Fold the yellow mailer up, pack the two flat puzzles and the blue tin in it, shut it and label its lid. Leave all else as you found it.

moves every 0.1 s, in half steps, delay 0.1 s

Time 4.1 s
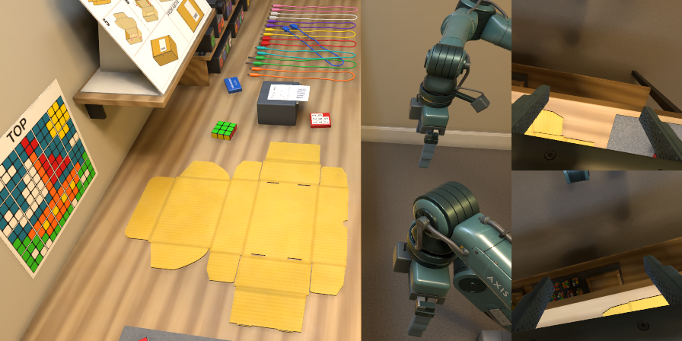C544 R589665434500600500478500403110e627620498 L557663341499600500477500403110e598619279

hold
R500496500 L500496500
R500488500e500488500 L500488500e500488500
R500478500e500476500 L500478500e500476500
R500468500e500466500 L500468500e500466500
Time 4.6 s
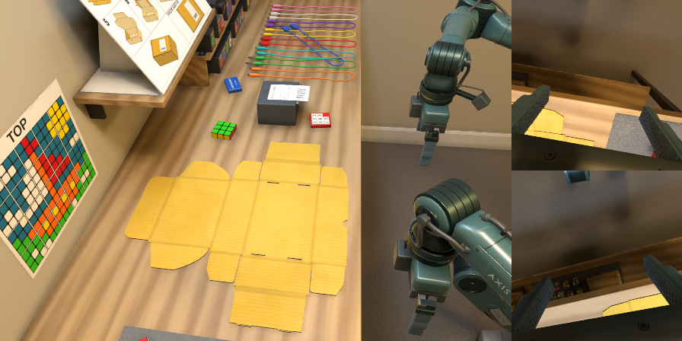C544 R589663434500600500478500403110e627619498 L557661341500600500477500403110e598618279

R500458500e500460500 L500458500e500460500
R500448500e500454500 L500448500e500456500
R500450500e500454500 L500450500e500456500
R500454500e500456500 L500456500e500456500
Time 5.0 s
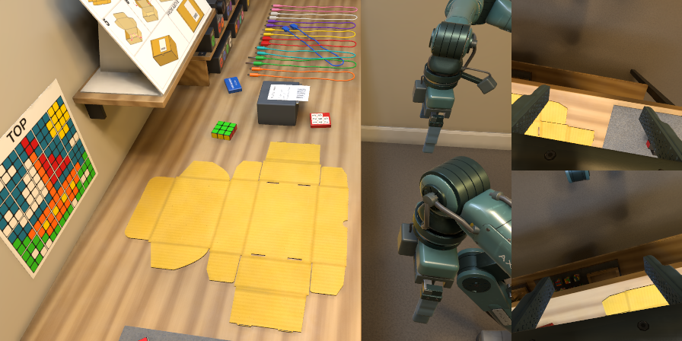C544 R589653434500600500478500403110e627610498 L557650341499600500477500403110e598609279

R500460500e500458500 L500460500e500458500
R500460500e500460500 L500460500e500458500
R500458500e500460500 L500458500e500458500
R500458500e500458500 L500458500e500458500
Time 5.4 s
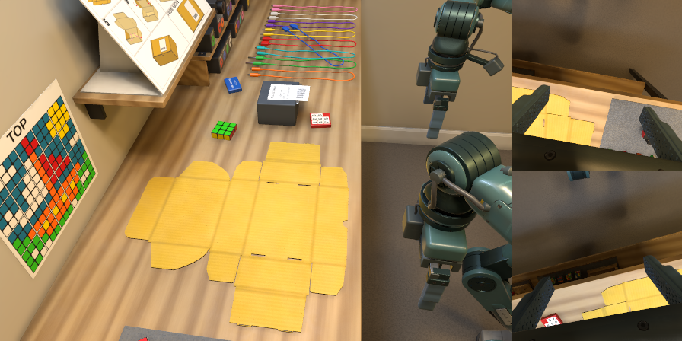C544 R589645434500600500478500403110e627601498 L557642341500600500477500403110e598600279

R500460500e500458500 L500458500e500458500
R500460500e500458500 L500460500e500458500
R500458500e500458500 L500458500e500458500
R500460500e500458500 L500460500e500460500
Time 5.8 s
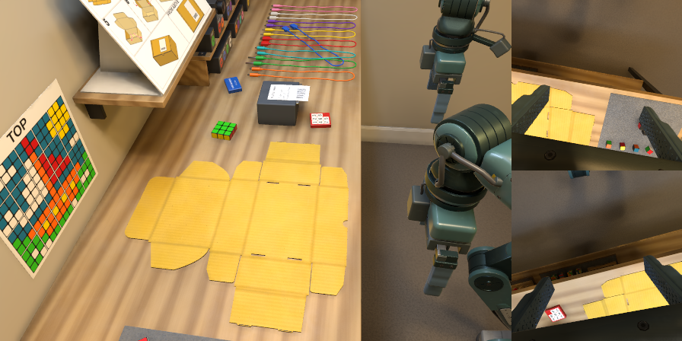C544 R589635434500600500478500403110e627591498 L557633341500600500477500403110e598590279

R500460500e500460500 L500460500e500460500
R500458500e500460500 L500458500e500460500
R500460500e500460500 L500460500e500460500
R500462500e500460500 L500462500e500460500
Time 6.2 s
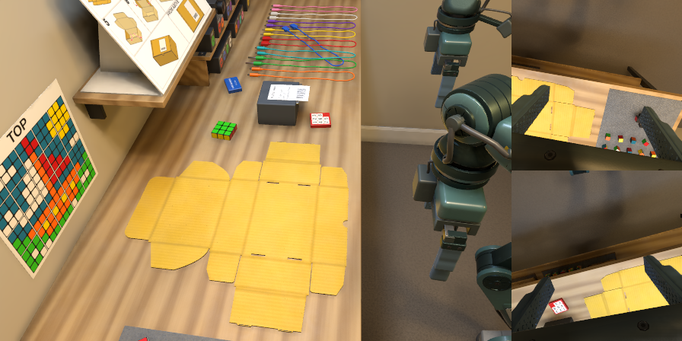C544 R589626434500600500478500403110e627582498 L557623341500600500477500403110e598581279

R500468500e500464500 L500468500e500462500
R500478500e500470500 L500478500e501468498
R500488500 L500488500
hold
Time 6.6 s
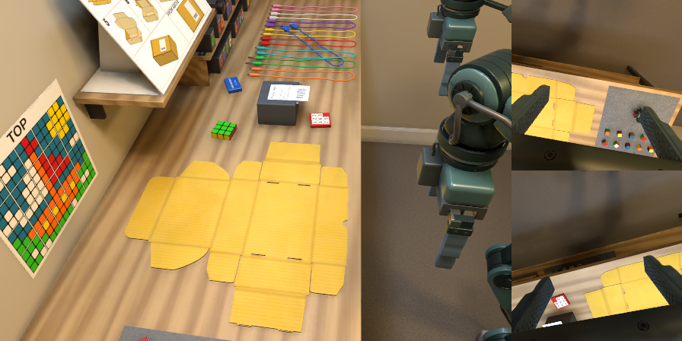C544 R589619434500600500478500403110e627574498 L557616341499600500477500403110e598573279

hold
hold
hold
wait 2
R502500494496502499500
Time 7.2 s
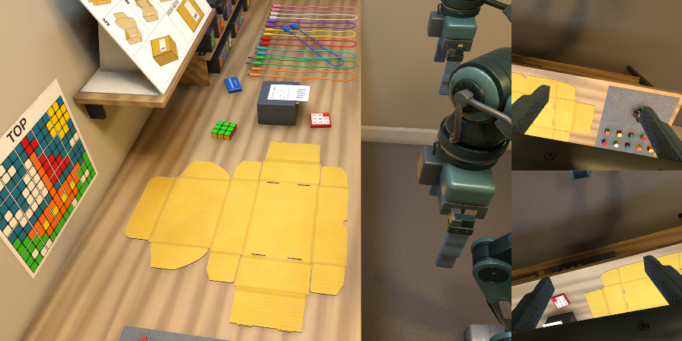C544 R589618434500600500478500403110e627574498 L557616341499600500477500403110e598573279

R505502486491506496500
R510502477486510495500e502504504
R513502467480514493500e505500506
R516500459474520488500e507504508
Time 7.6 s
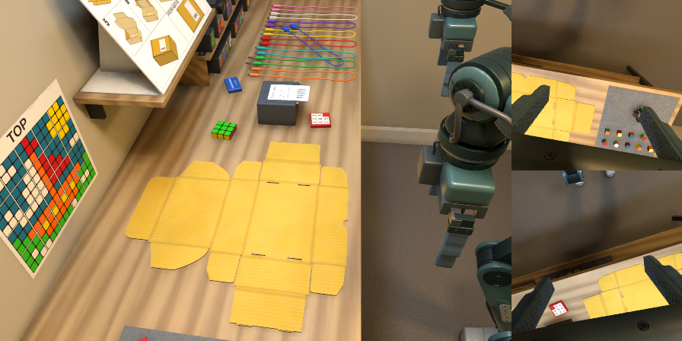C544 R590619431503600494473495404110e627574499 L557616341499600500477500403110e598572279

R518496451469524484500e507508508
R518490443465528480500e507510508
R521482436460534477500e508512509
R519472432456540472500e510514510
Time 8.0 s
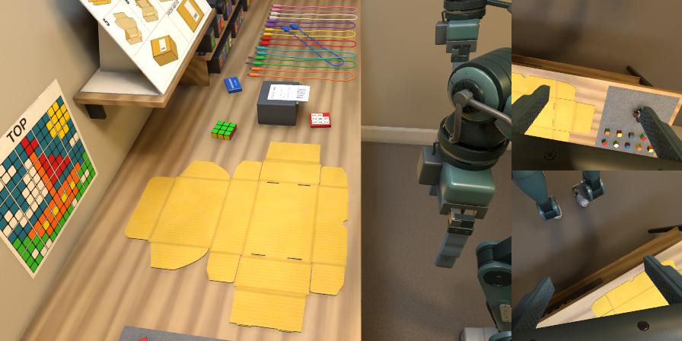C544 R594618421511595470455478414110e628576500 L557616341500600500477500403110e598572279

R518462431452546464500e513514513
R509448432450550457500e515514514
R500436434449552448500e515514514
R489424441448556440500e514514511 Le500502500
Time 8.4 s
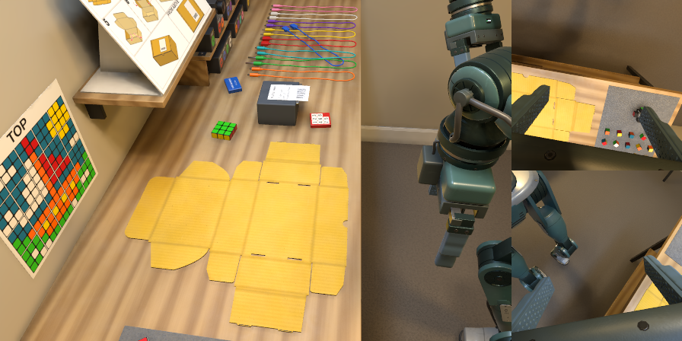C544 R597609405517574434422469446110e631578502 L557616341499600500477500403110e598572279

R474416452445560433500e517518513
R457410467443562426500e516520515
R441410485444560419500e516518512
R423416502443560413500e516514512
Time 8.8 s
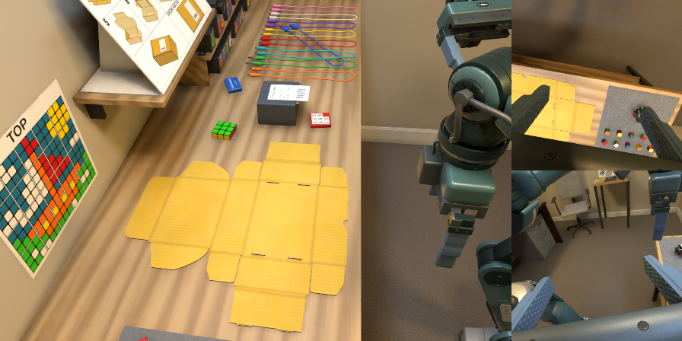C544 R592591394507533406400505495110e634582505 L557616341499600500477500403110e598572279

R410426519441560409500e517510513
R402444536441558409500e512514507
R397464549441556409500e509512504
R397486559442554408500 Le500502500
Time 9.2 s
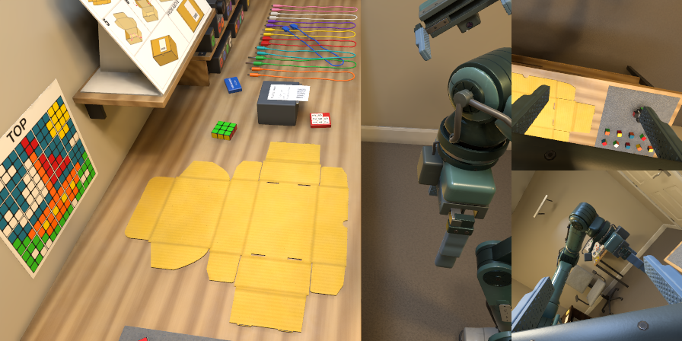C544 R572575398471497404432571518110e637584507 L557616341499600500477500403110e598572279

R402512569445554407500
R410536578445554407500
R425558581445554410500
R446578580446556409500
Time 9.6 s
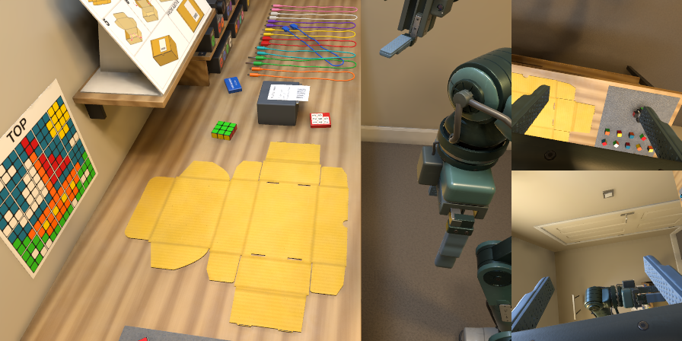C544 R551577413430496428501600493110e639584508 L557616341500600500477500403110e598572279

R466586574448554410500
R487588566451554412500
R507584556455554418500e497488498 Le499500502
R528576546458554420500e492482497
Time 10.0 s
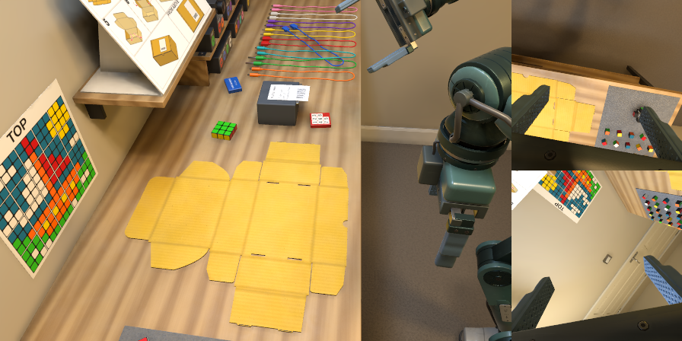C544 R543596430414529458550568446110e640585509 L557616341499600500477500403110e598572279

R544570538461554422500e494480495 Le499500502
R558562529467554427500e492480494
R569554525477552432500e492478494
R577542521483548437500e494480495
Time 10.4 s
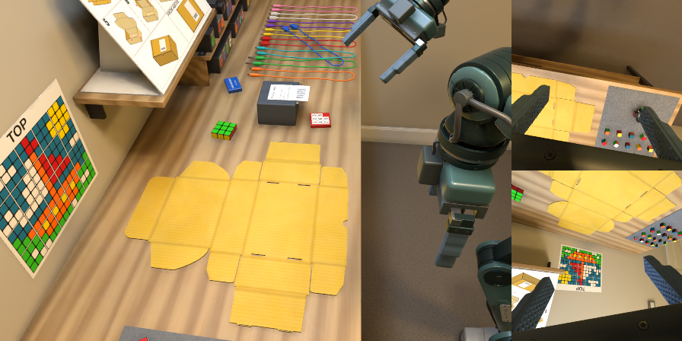C544 R552611438430568477544516412110e639581508 L557616341499600500477500403110e598572279

R579534518488546440500e494482495
R581524516491542446500e493480492
R576516516496536452500
R573508513500532457500
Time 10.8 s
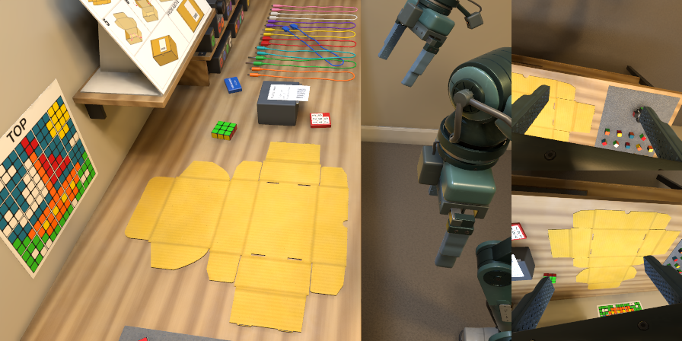C544 R569619443461591489511493401110e638577507 L557616341500600500477500403110e598573279

R567502511504528462500
R557498511504522468500
R548496509503518472500
R540494508504516478500
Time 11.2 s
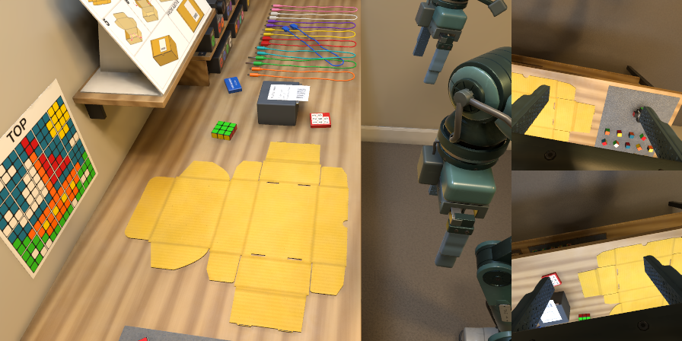C544 R583620445484599496489494401110e637574507 L557616341499600500477500403110e598573279

R528494506505512484500
R518496503503506490500
R509500502501502496500
hold
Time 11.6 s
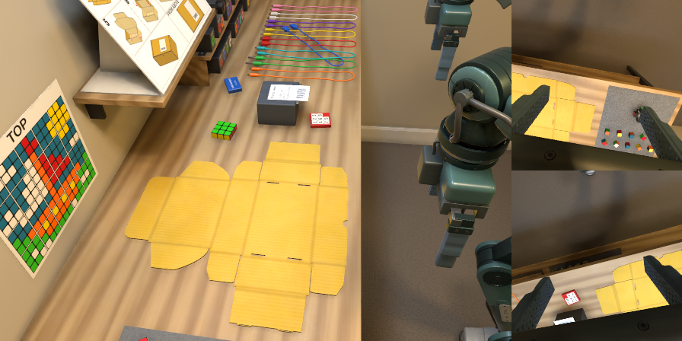C544 R591619447500600500478500402110e637573506 L557616341499600500477500403110e598573279

R502500501
hold
hold
B502500500
B510502501
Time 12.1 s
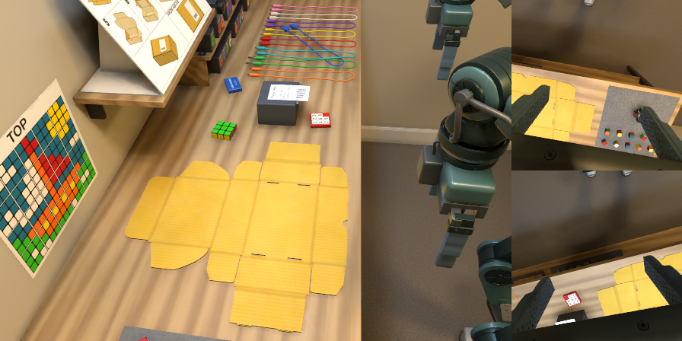C544 R592619447500600500478500402110e637573506 L557616341499600500477500403110e598573279

B523504503
B537506504
L493504500 B548508505
B555509505
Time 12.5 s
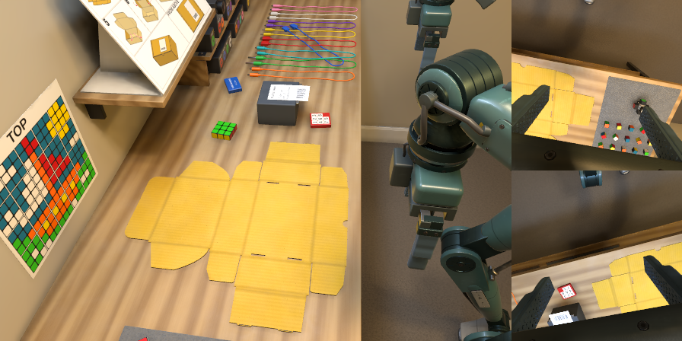C544 R579618447500600500479500402110e627573507 L546616340499600500478500402110e589573279

B558510506
B558510506
B555509506
B549508505
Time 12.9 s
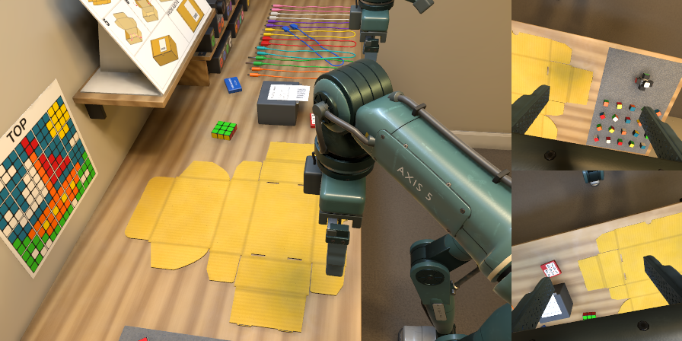C544 R552619447500600500481500402110e599573507 L520616339500600500480500402110e565573279

B540507504
B528505503
B514502502
hold
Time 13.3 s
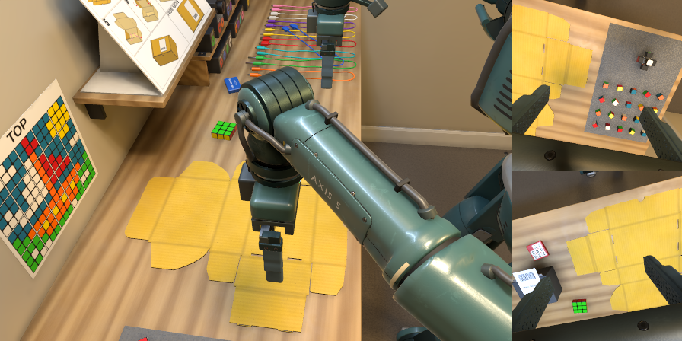C544 R534619446501600500482500402110e579573507 L504616339500600500481500402110e548573279

hold
hold
hold
hold
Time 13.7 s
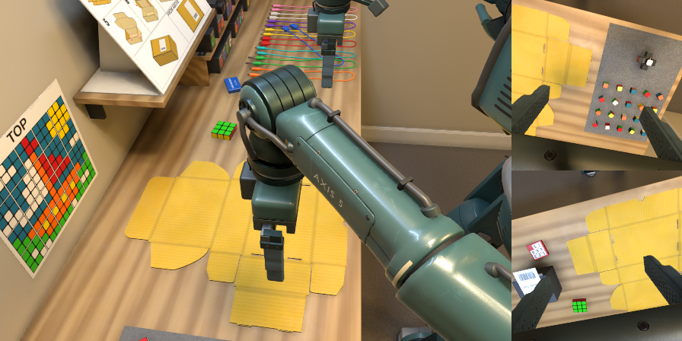C544 R535618446500600500482500402110e578573507 L505616339499600500481500402110e548573279

R500500500
hold
hold
R471534505 L482536524
R444568510497500500500 L465572546503500500500
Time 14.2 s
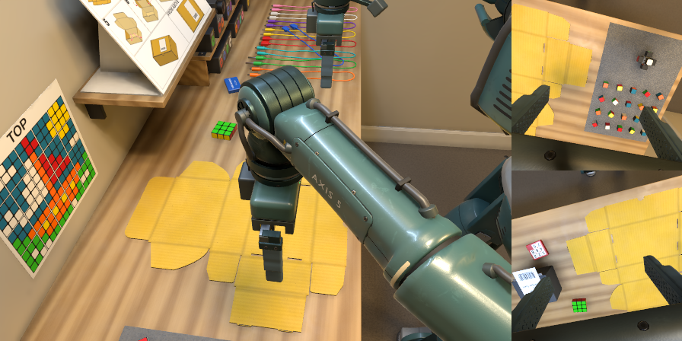C544 R535619446500600500482500402110e578573507 L504616339499600500481500402110e547573279

R435582513 L456586554
R435580513 L459584554503500500500
R436578511499500502500 L461582554503500500500
R436578511498500503500 L460582552503500500500e464528553
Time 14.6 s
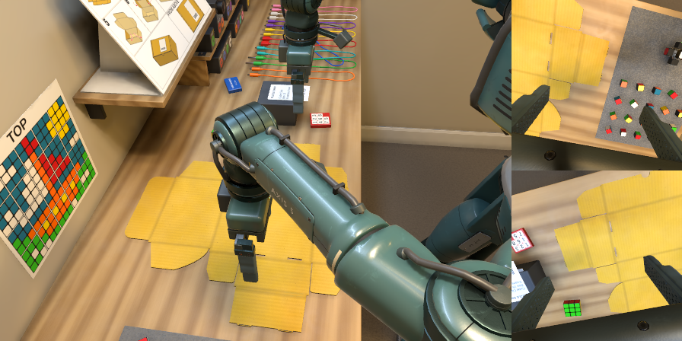C544 R521635449501600499482499402110e573581504 L496633350500600501481501402110e539579288

R435578513e490520487 L457582553e466528557
R433578512499500502500e473528469 L459582554503500500500e469534560
R434578510499500502500 L460584552
R434580510497500500500 L457582553503500502500
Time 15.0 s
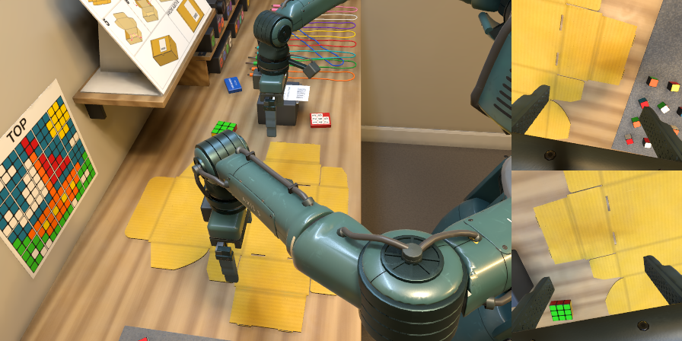C544 R507652451500600497482497402110e567588498 L487651361501600503481503402110e531586301

R433576512 L459582554503498502500
R440572509498500503500 L462576549503500500500
R464544505 L477546530
R488514503 L491514511502500501500
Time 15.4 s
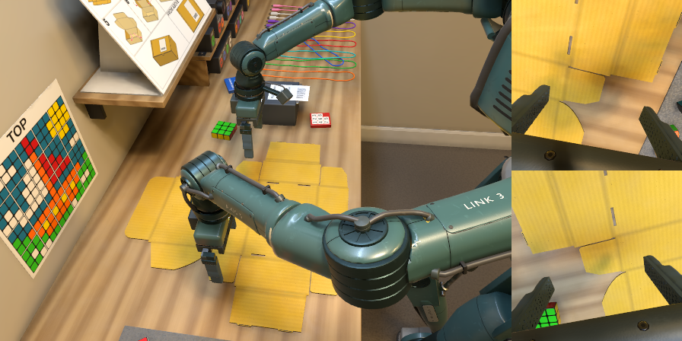C544 R493670454500600495482495402110e560598488 L478669372502600504481505402110e527596317

hold
hold
L500502500
R498510499e498506499 L500510500e500504500
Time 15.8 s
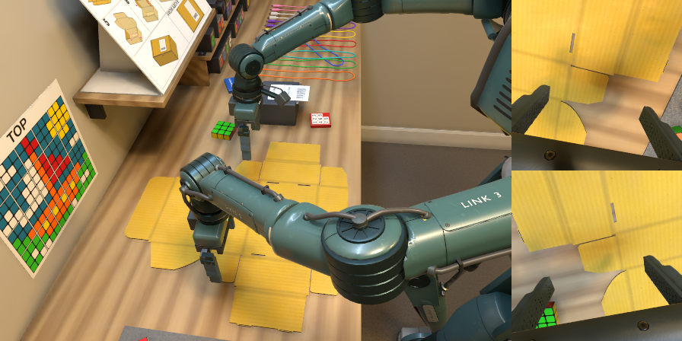C544 R492671454499600495482495402110e559599486 L477671374501600505481505402110e527598319

R500522500e498518499 L501522498e500518500
R500528500e498528499 L500528500e500528500
R500522500e500524500 L500524500e500524500
hold
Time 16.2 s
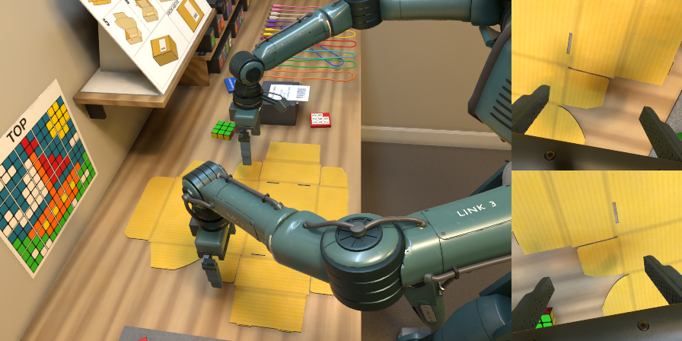C544 R492676454499600495482495402110e559602486 L477676374501600505481505402110e527601319

hold
R500500500
hold
hold
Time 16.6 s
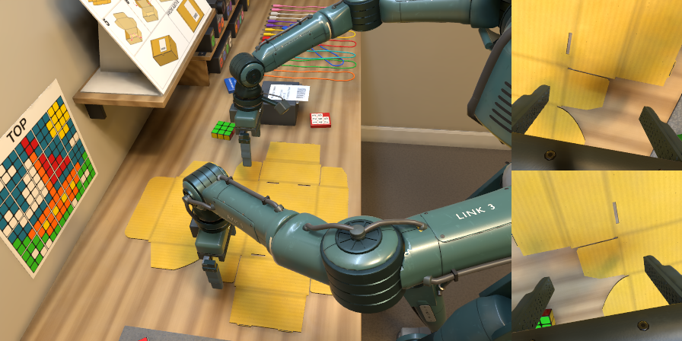C544 R492677454499600495482495402110e559604486 L477677374501600505481505402110e527602319

R494538495501500498478 L494532518500500500478
R486572492 L489564531
R488574493 L492568527
R494554498 L496552512
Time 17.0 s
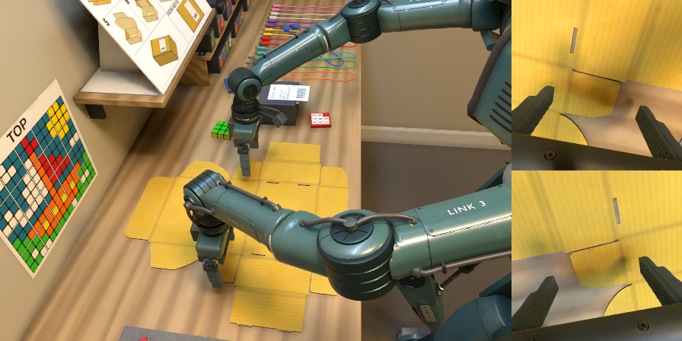C544 R490687453500600495482495402095e558608481 L475686378501600505481505402096e527607326

R500536500 L499534504
R500524500 L500524500
R498512499 L500512500
L500510500
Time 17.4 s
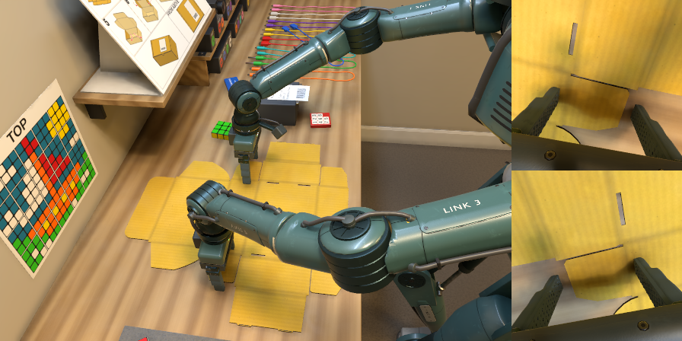C544 R490693453499600496482496402088e557613477 L475692379501600505481505402088e528611331

R500512500
L500510500
R500510497
R497508490 L501506508
R493504482 L502504517
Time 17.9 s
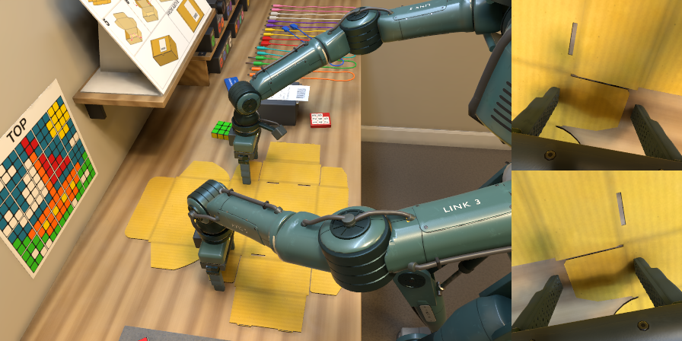C544 R490693453500600497482497402088e557613477 L475692379500600504481504402088e528612331

R493502477 L503502522
R494502478 L503502520
R497500485 L503500512
R499498492 L502496507
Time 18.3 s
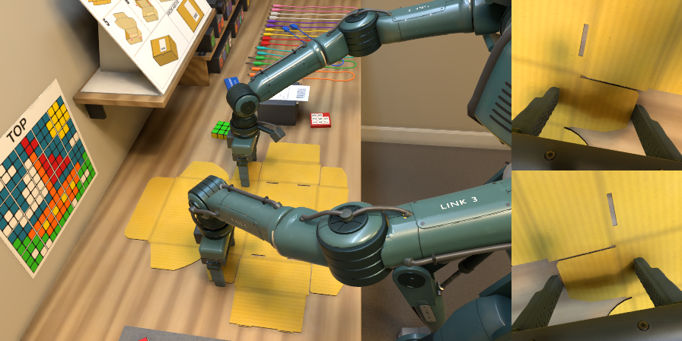C544 R489693450500600497481497402088e556613475 L475692382501600504482504402088e528612333

R499486492 L502484507
R499470489 L503470510
R496456482e496474512 L503458515
R496454479e494472511 L503456520e492472497
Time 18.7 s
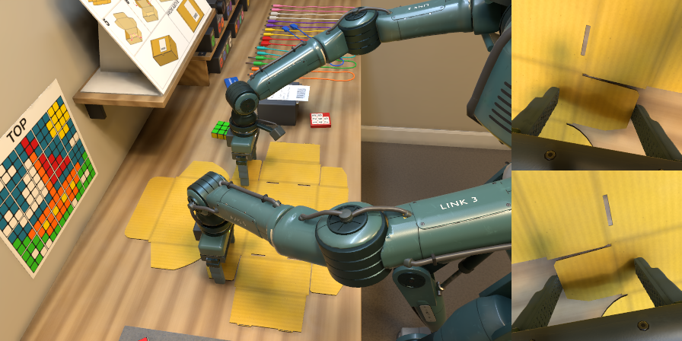C544 R489690450500600497481497402089e556611476 L475689382501600504481504402089e527610332

R501476496 L502478504
R505508516 L498506483
R504538521 L496536479
R501550508 L499552492
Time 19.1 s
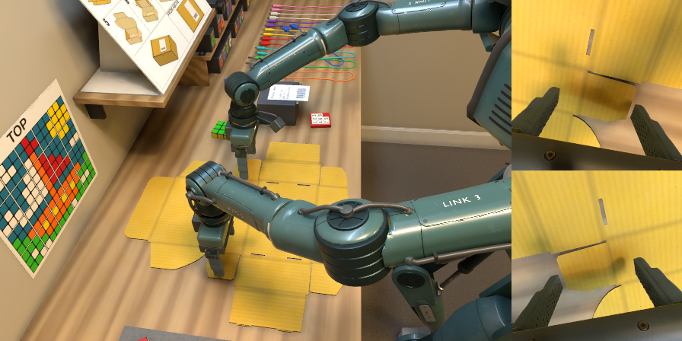C544 R489685449500600496482496402088e556609478 L475684383501600505481505402088e527607330

R499536494 L501538506
R495508486499500502500 L502508514
R497484485492500504500 L502484517507500500500
R498466486483500502500 L502466514517500498500
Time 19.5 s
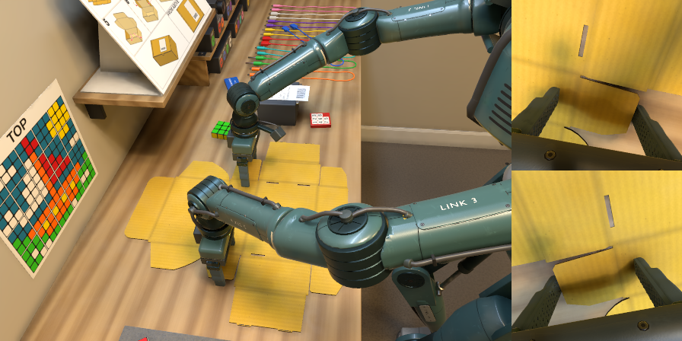C544 R489693450500600495482495402088e556613476 L475692381501600505481505402088e528611333

R497448478475500503500 L504448521526500495500
R495442471470498507487 L505440529532500494487
R494446462464498508500 L508444536535500494500
R493454460462500506475e513498523 L510454540536502492478e505500474
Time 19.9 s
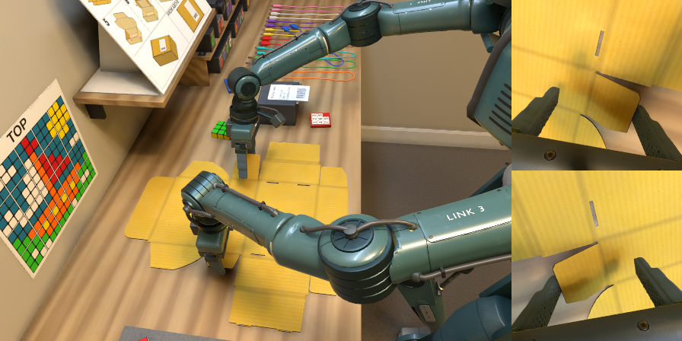C544 R488683447496598479482479404088e559610483 L476682385504598521482521404085e527609325

R492474461465500506500 L508474539536500492500e506510482
R492492461464500508481 L506492538536500492483e510524490
R494510465468500506500 L506508535533500493500e511532499
R493518467474500505500 L506518535528500496500
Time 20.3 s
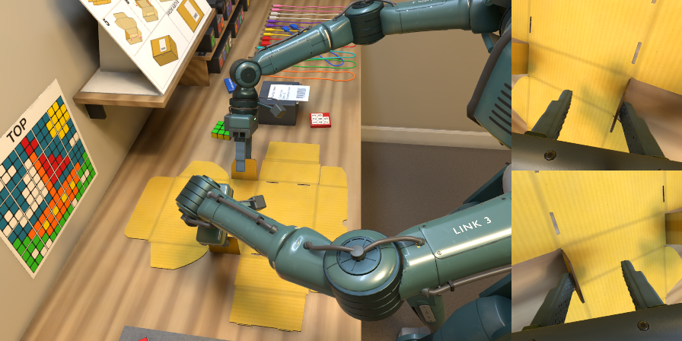C544 R487677438492588453484453413054e561613485 L477676394509588546484547413054e529612321

R492524464483500502500 L506524538517500498500
R492530464 L508528536
R495532471 L507530530
R497530480 L504532518
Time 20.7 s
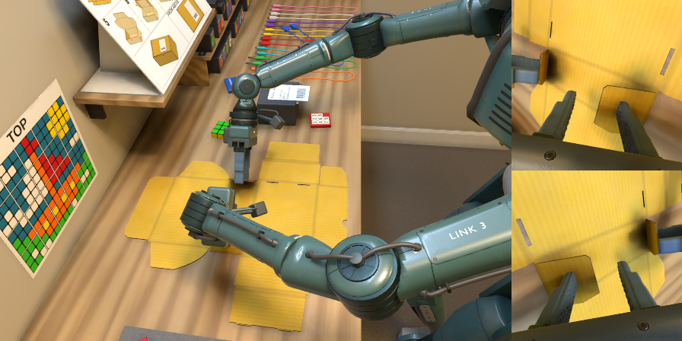C544 R485682430490581442485441420050e561619480 L479680402511581558485559421050e530618325

R499528489 L501528508
R500522497 L502522504
R501514498 L500512503
hold
